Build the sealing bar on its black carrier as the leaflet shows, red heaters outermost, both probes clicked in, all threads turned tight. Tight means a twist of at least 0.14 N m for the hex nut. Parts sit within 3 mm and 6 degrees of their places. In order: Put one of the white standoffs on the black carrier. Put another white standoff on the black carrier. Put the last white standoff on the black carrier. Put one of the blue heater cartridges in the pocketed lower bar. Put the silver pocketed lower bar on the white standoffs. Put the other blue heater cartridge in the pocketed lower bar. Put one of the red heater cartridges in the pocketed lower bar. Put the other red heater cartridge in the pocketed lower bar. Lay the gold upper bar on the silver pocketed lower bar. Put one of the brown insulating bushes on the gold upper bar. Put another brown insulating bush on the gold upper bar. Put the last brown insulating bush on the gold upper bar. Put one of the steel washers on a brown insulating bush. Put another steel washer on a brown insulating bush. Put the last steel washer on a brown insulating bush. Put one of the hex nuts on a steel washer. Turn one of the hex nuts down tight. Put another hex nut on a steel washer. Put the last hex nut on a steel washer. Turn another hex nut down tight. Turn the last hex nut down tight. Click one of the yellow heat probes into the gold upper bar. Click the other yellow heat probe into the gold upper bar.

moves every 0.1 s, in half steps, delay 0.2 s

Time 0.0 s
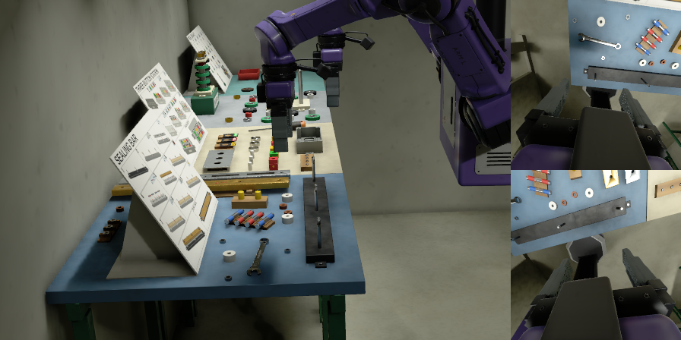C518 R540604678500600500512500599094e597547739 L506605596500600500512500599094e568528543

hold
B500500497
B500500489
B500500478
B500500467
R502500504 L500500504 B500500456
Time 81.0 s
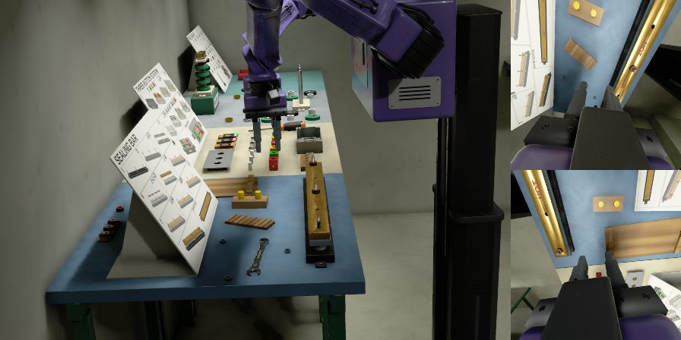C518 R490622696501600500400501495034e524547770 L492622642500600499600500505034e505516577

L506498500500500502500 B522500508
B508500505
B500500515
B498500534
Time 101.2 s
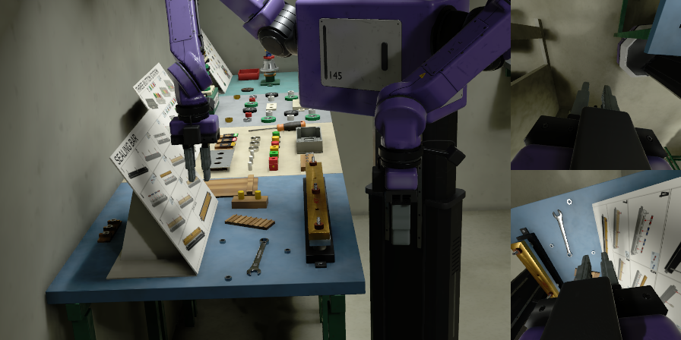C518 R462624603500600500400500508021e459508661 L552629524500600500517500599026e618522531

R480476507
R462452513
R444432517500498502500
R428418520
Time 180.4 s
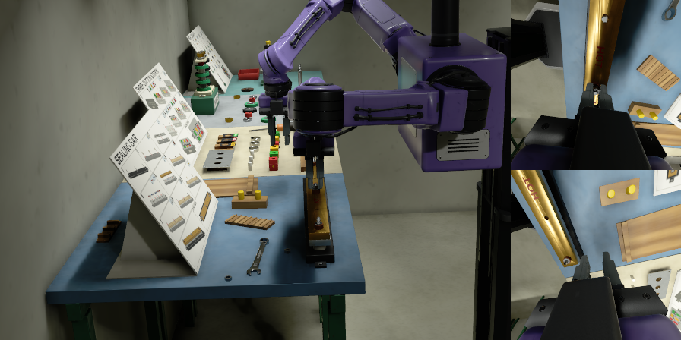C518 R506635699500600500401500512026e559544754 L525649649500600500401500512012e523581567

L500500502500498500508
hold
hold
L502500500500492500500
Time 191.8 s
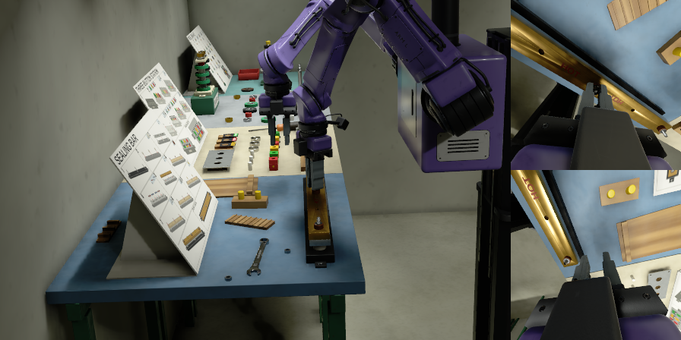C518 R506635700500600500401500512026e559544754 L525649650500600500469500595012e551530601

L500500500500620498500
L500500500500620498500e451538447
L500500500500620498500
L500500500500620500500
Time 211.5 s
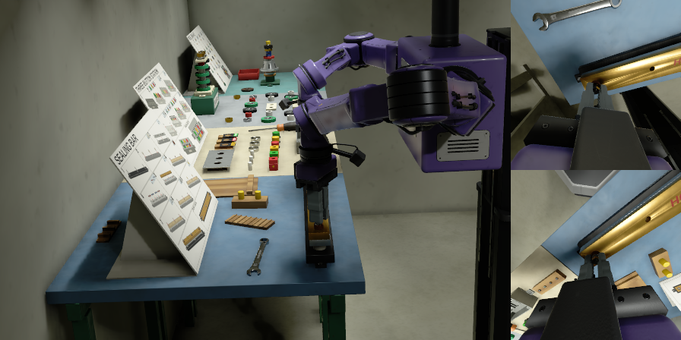C518 R527648703500600500434500424012e569587776 L523648596500600500568500573012e559569524

R500502500500616500500 L500500500500622500500
R500502500500618500500 L500500500500620500500e500516496
R500502500500618500500 L500500500500620500500
R500502500500618500500e500498502 L500500500500620500500
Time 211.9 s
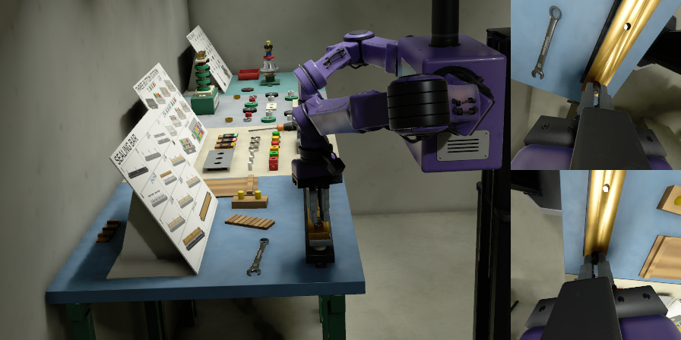C518 R528648703499600500400500491012e569586776 L523648596500600500600500501012e559572523

R500502500500616500500 L500500500500622500500
R500502500500618500500 L500500500500622500500
R500502500500618500500 L500500500500620500500e500514498
R500502500500618500500 L500500500500620500500
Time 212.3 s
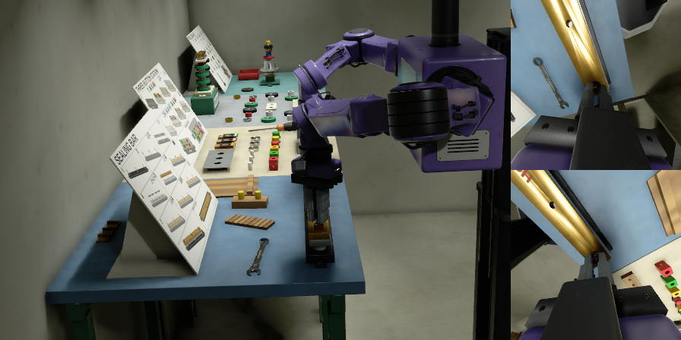C518 R528648703500600500417500556012e569586776 L523648596500600500577500436012e559574522

R500502500500616500500 L500500500500620500500
R498502500500616500500e500498500 L500500500500622500500e500514498
R498502500500616500500 L500500500500622500500
R498502500500618500500 L500500502500622500500
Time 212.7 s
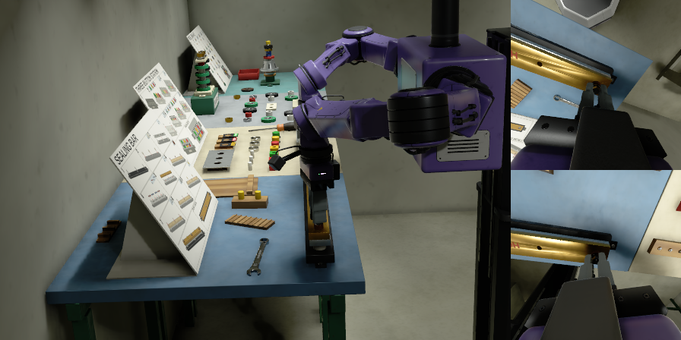C518 R528648703500600501480499598012e569584776 L522648596500600500508500400012e559577522

R498502500500618502500 L500500502500620500500
R498502500500610502500e500496500 L500500502500612500500e502514496
R498502500500574502500 L500500500500576500500
hold
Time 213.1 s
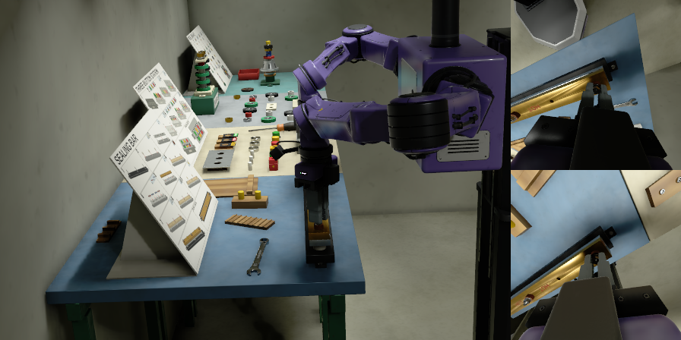C518 R528648703500600501555499584012e568582775 L523648596500600500433500426012e559579522

R500500500500508500500 L500500500500508500500
hold
hold
hold
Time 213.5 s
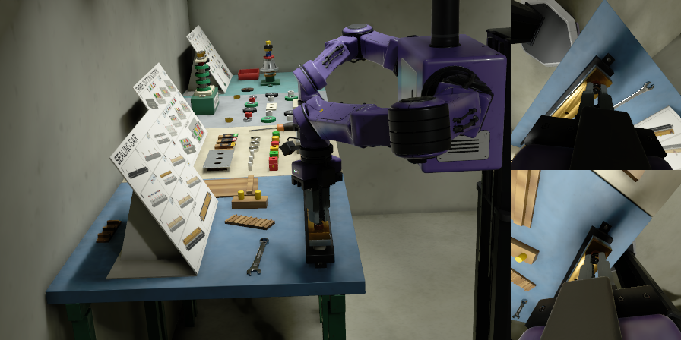C518 R528648703500600501579499561012e568582775 L523648596500600500412500452012e559580521

R500500500500500500510 L500500500500500500510
R500500500500500500508 L500500500500500500508
hold
hold
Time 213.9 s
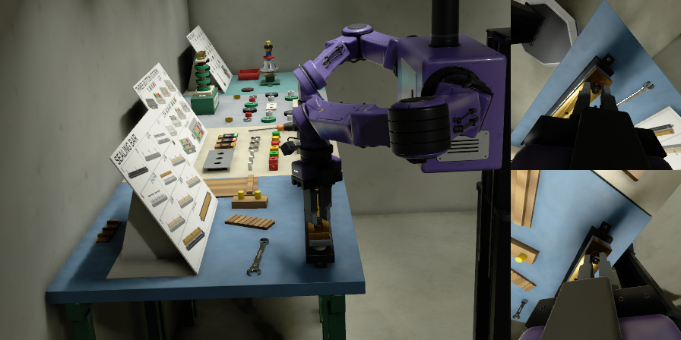C518 R528648703500600501579499561020e568582775 L523648596500600500412500452020e559580521

R500500500500476500500 L500500500500476500500
R500500500500432500500 L500500500500434500500
R500500500500396500500 L500500500500398500500
R500500502500382500500 L500500500500382500500
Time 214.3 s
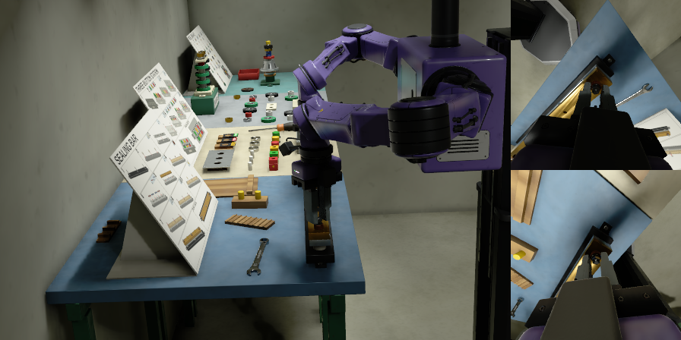C518 R528648703500600501572499569020e568582775 L523648596500600500417500444020e559580521

R500500502500380500500e504514502 L500500500500378500500e498494502
R500500500500380500500 L500500500500378500500
R500500500500380500500 L500500500500380500500
R500500500500378500500 L500498500500380500500
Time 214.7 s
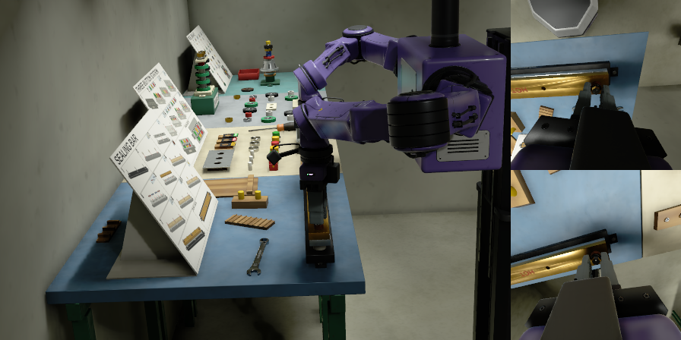C518 R528648703500600500504500600020e569583776 L523648596500600500480500402020e559578522

R500500500500378500500 L502500498500380500500
R500500500500380500500e500512500 L502500500500378500500e500490502
R500500500500380500500 L502500500500380500500
R500500500500380500500 L500500500500380500500
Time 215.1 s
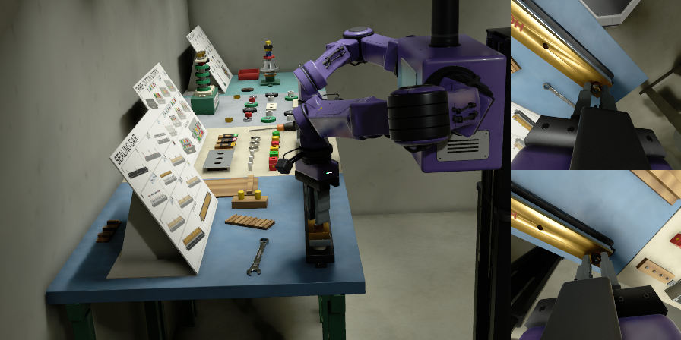C518 R527648703500600500424500565020e569585776 L523648596500600500565500424020e559575522

R498500500500378500500 L500500500500380500500e498488506
R500500500500378500500 L500500500500378500500
R500500500500378500500 L500500500500378500500
R500500500500380502500 L500498500500378500500e498484506
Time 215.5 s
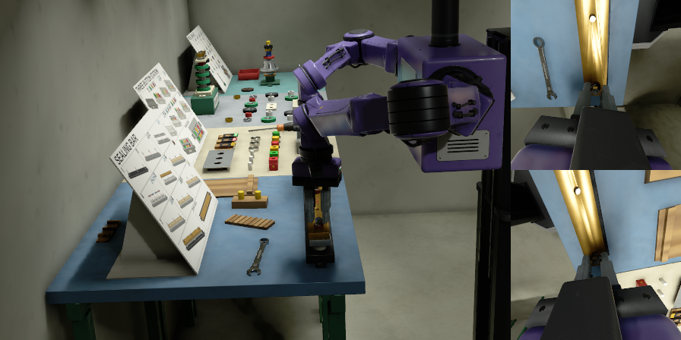C518 R527648703500600500401500489020e569587776 L523648596500600500600500494020e559573523

R500500500500380502500e498510500 L500498500500380498500
R500500500500380500500 L500500500500380498500
R500500500500380500500 L500500500500380500500
R500500500500380500500 L500500500500380500500e500482506
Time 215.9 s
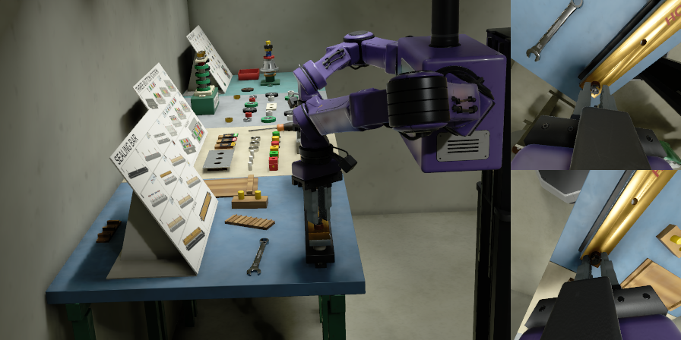C518 R527648703500600500438500421020e569588776 L523648596500600500574500568020e559569524

R502500500500378500500 L500500500500380500500
R502500500500378500500e500512500 L500500500500378500500e500482506
R500500500500378500500 L500500500500378500500
R500500500500380500500 L500500502500380500500e500478508
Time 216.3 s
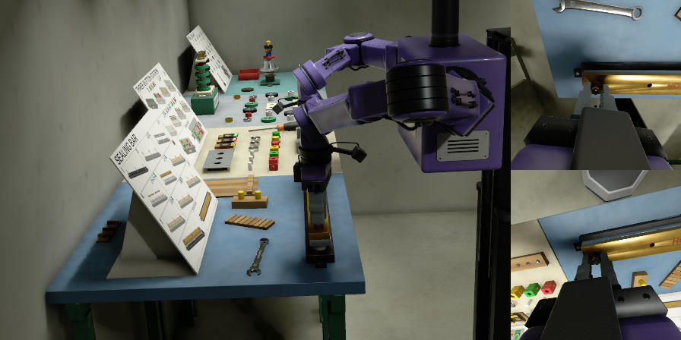C518 R528648703500600500514500401020e569589776 L523648596500600500502500600020e558565525

R500500500500380500500 L500498500500380500500
R500500500500380500500 L500498500500380500500e500472512
R500500500500402500500 L500500500500402500500
R500500500500446500500 L500500500500446500500
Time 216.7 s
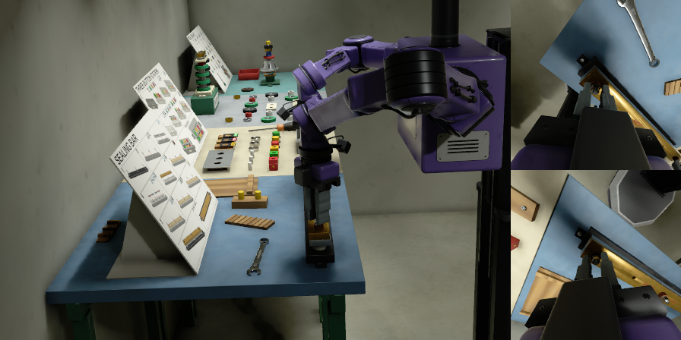C518 R527649703500600500575500434020e569590776 L523648596500600500437500578020e558562527

hold
hold
hold
R500500500498500500488 L502500500500500500488
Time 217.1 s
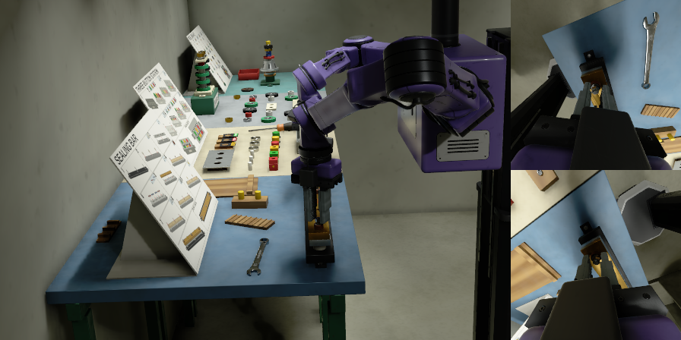C518 R527649703500600500593500463020e569590776 L523648596500600500415500552020e558558529

hold
R500500500500500500500 L500500500
hold
R500500500500524500500 L500500500500524500500
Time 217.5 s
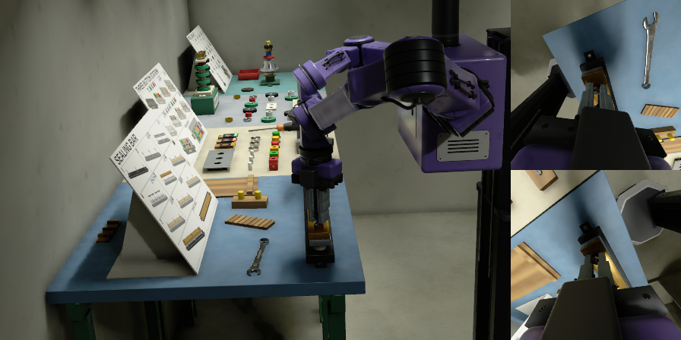C518 R527649703500600500593500463012e569590776 L523648596500600500415500552012e558558528

R500500500500568500500 L500500500500568500500e500522490
R500500500500604500500 L500500500500606500500
R500500500500618500500e502500500 L500500500500622500500e500532486
R500500500500620500500 L500500500500624500500
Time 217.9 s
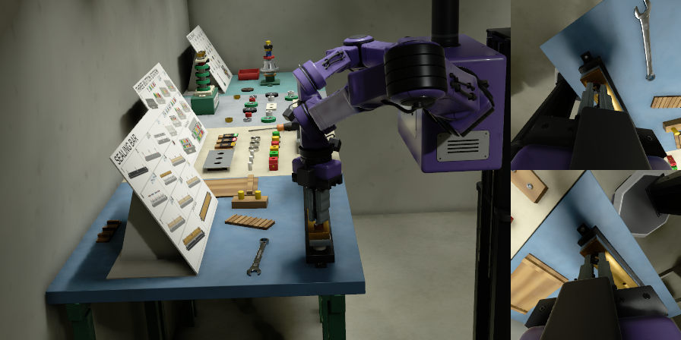C518 R527649703500600500573500431012e569590776 L523648596500600500440500580012e559561527

R500500500500620500500 L500500500500624500500
R500500500500622500500 L500500500500624500500e500526490
R500500500500622500500 L500500500500624500500
R500500500500622500500 L500500500500622500500
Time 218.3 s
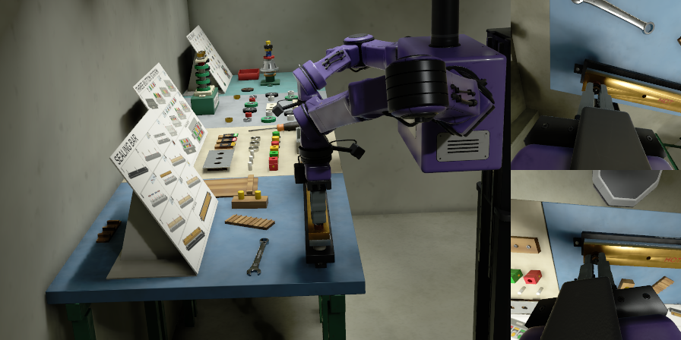C518 R527649703500600499511499401012e569589776 L523648596500600500508500600012e559565525

R500500500500622500500e498498500 L500500500500622500500e500520494
R500500500500622500500 L500500500500624500500
R500500500500620500500 L500500500500624500500
R500500500500620500500 L500500500500624500500e500518494
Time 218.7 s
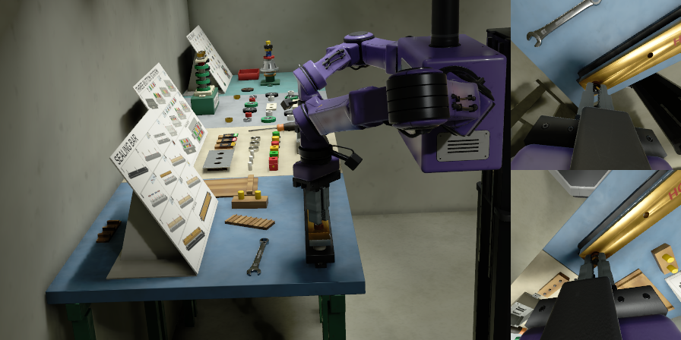C518 R527649703500600500428500431012e570588776 L523648596500600500584500554012e559570524

R500500500500622500500 L500500500500624500500
R500500500500622500500e498498500 L500500500500624500500
R500500500500622500500 L500500500500624500500
R500500500500622500500 L500500500500624500500e502518494
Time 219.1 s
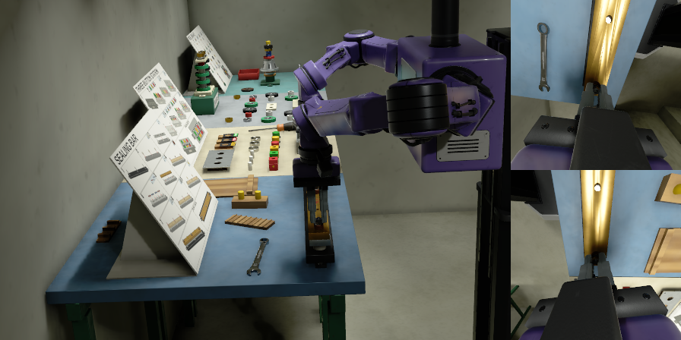C518 R528649703500600500400500494012e569586776 L523648596501600500599499484012e558573523

R498500500500622500500 L500500500500624500500
R498500500500622500500 L500500500500624500500
R498500500500620500500 L500500500500624500500
R498500500500620500500 L500500500502624500500
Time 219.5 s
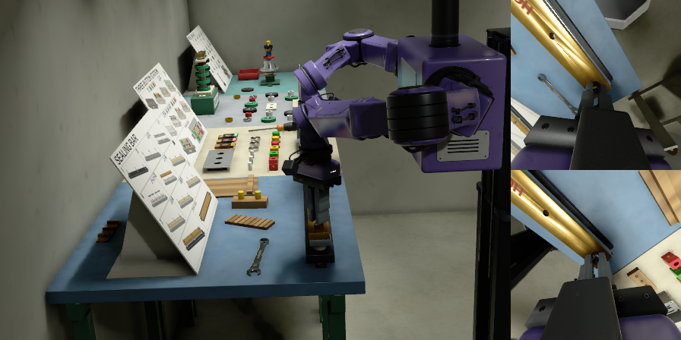C518 R528649703500600500427500568012e569586776 L523648596500600499555499417012e558576522

R498500500500622500500e500496500 L500500500502624500500e504516496
R498500500500622500500 L500500500500624500500
R498500500500622500500 L500500500500624500500
R498500500500622502500 L500500500500624500500
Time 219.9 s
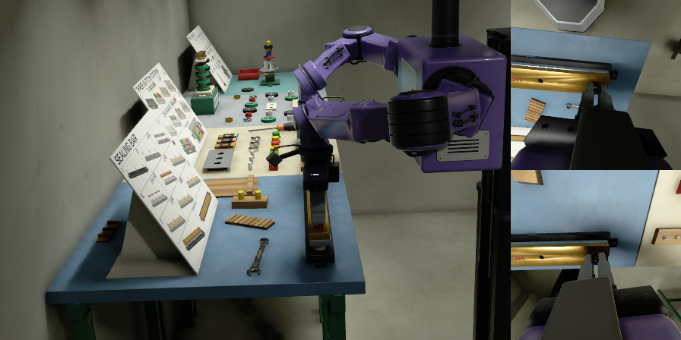C518 R528649703501600500509500600012e568584776 L523648596500600500466500406012e559578522

R498500500500622502500e502496500 L500500500500624500500e502516496
R498500500500598502500 L500500500500598500500
R498500500500554500500 L500500500500554500500
hold
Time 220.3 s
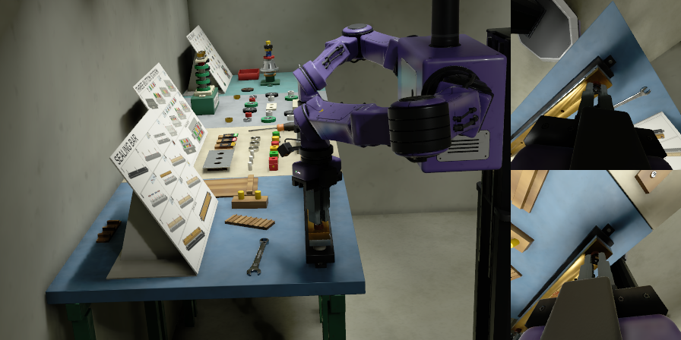C518 R528649703500600500571499571012e568582775 L523648596499600500413499451012e559580522

L500500500500504500500
hold
hold
R498500500500500500510 L500500500500500500510
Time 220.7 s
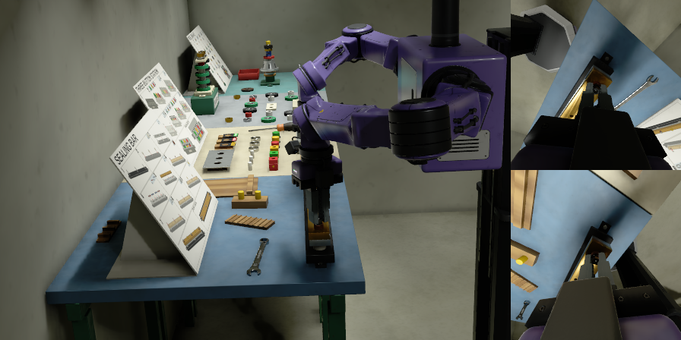C518 R528649703501600500581499559012e568582775 L523648596499600500407499464012e559581521

R498500500500500500508 L500500500500500500508
R500500500
hold
R502498500500492502500 L500500500500492500500
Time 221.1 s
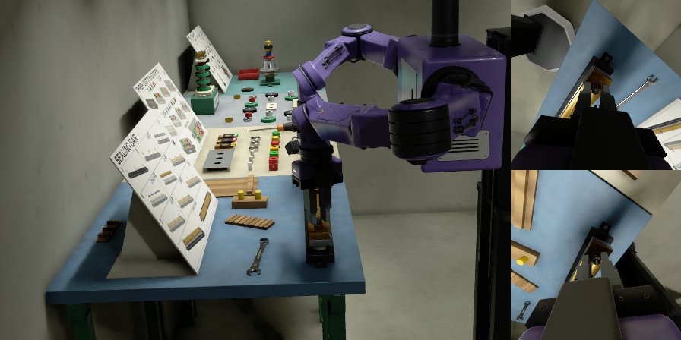C518 R527649703501600500581499559020e568582775 L523649596499600500407499465020e559581521

R500500500500454502500 L500500500500454500500
R500500500500414500500 L500500500500412500500
R500500500500388498500e500512502 L500500500500388500500
R500500500500380500500 L500500500500382500500
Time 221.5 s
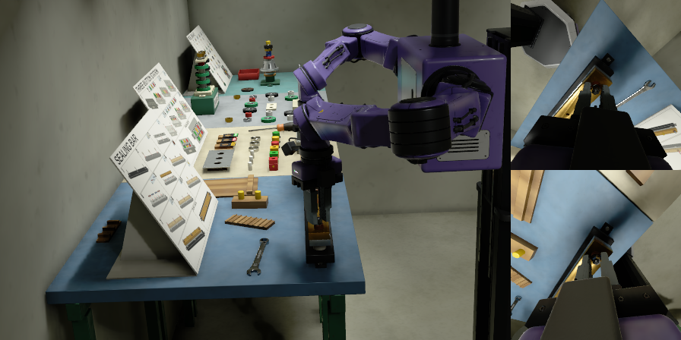C518 R527649703500600500569500573020e568582775 L523649596499600500415499448020e559580521

R500500500500378500500 L502500500500380500500e500496500
R500500502500378500500 L500498500500378500500
R502500500500380500500 L502500500500378500500
R500500500500380500500 L500500500500378500500
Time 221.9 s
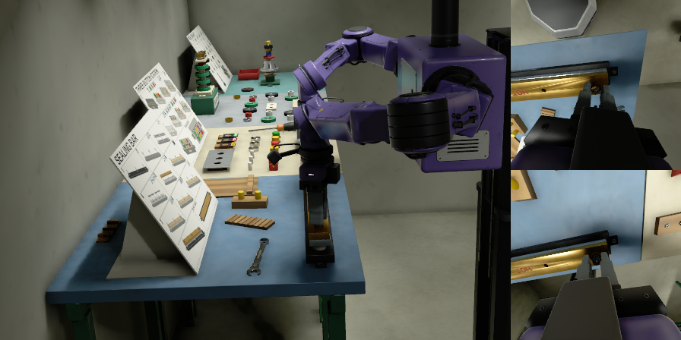C518 R527649703500600500486500599020e569584776 L523648596500600500486500401020e559578522

R500500500500378500500e498510498 L500500500500380500500
R500500500500378500500 L500500500500380500500
R500500500500380500500 L500500500500380500500e500490502
R500500500500380502500 L500500500500380500500
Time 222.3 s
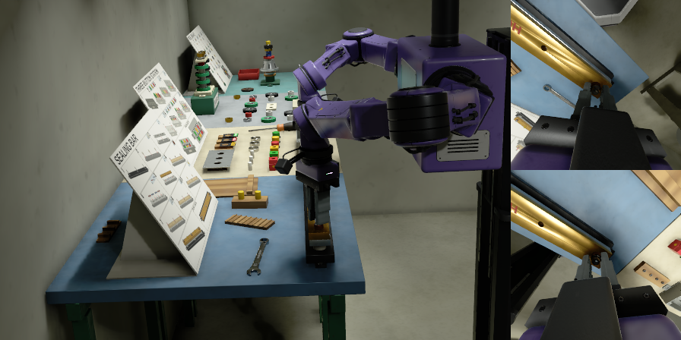C518 R527649703500600500425500567020e569585776 L523649596500600500554500416020e559576522

R500500500500380500500 L500500500500378500500
R500500500500378500500 L500498500500378500500e498484506
R500500500500378500500 L500500500500380500500
R500500500500380502500e502512500 L500500500500380500500e500488502
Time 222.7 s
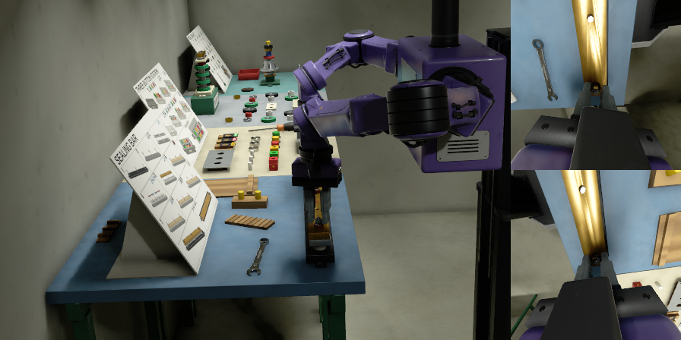C518 R527649703500600500400500493020e569586776 L523649596500600500598500481020e559573523

R500500500500380502500 L500500500500380500500
R502500500500380500500 L502500502500378500500
R500500500500378500500 L500500500500378500500e500484504
R500500500500378500500 L500500500500380500500
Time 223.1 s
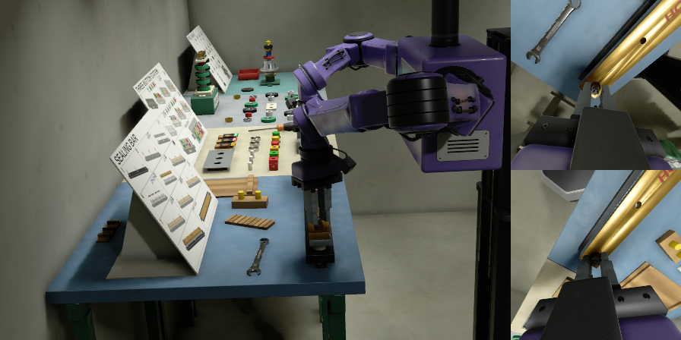C518 R527649703500600500444500417020e569588776 L523649596500600500576500565020e558569524

R500500500500378500500 L500500500500380500500
R502500500500380500500e500512500 L500498500500380500500e500480506
R500500500500380500500 L500498500502378500500
R500500500500380500500 L500500500502378500500
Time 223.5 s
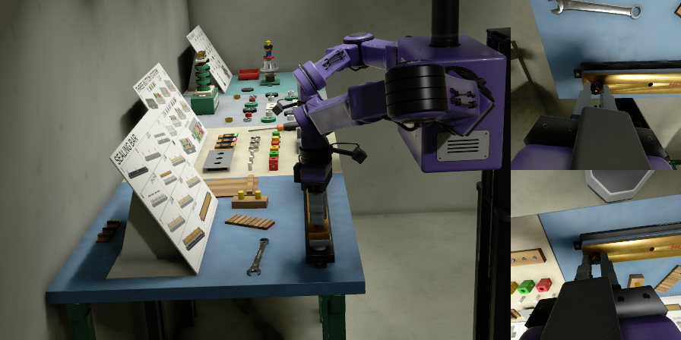C518 R527649703500600500522500402020e569589776 L523649596500600500505500600020e558566525

R500498500500380500500 L500500500500380500500e498474512
R500500500500386500500 L500500500500388500500
R500500500500424500500 L500500500500424500500
R500500500500466500500
